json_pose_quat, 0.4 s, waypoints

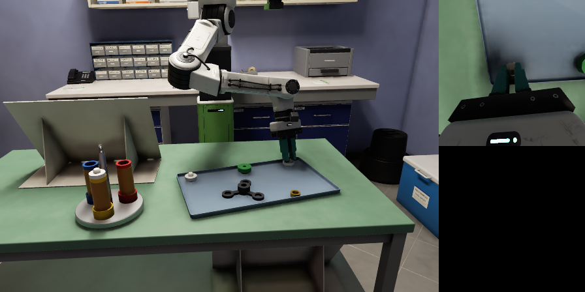R 670 210 38, 31 9 -95, 29 -96 0, 17. Base. Camera 1651 -84 470, -93 5 -36, 7 100 -2
{"arm": {"position": [0.670, 0.210, 0.038], "rotation": [0.022, -0.976, -0.144, -0.163], "gripper": 0.017}, "base": [0.000, 0.000, 0.000]}

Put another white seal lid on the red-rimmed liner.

{"arm": {"position": [0.672, 0.205, 0.054], "gripper": 0.009}}
